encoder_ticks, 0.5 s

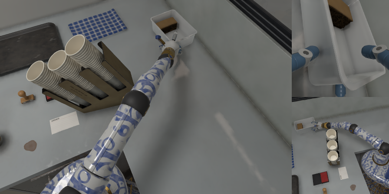R joints 10 76 12 40 109 7 -57, 932 -45 61, 93 8 -36, 22 -91 36, 71, tips 0 -44 146, 38 22 147, -38 22 146. Torso joints 561. Base. Camera 114 -208 831, 48 20 -86, 35 -94 -3
2160,2912,2182,2505,3291,2131,1400,71,0,-44,146,38,22,147,-38,22,146,561,0,0,2048

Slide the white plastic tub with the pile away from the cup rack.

2152,2926,2165,2479,3269,2145,1436,71,0,-44,146,38,22,147,-37,21,146,560,0,0,2048
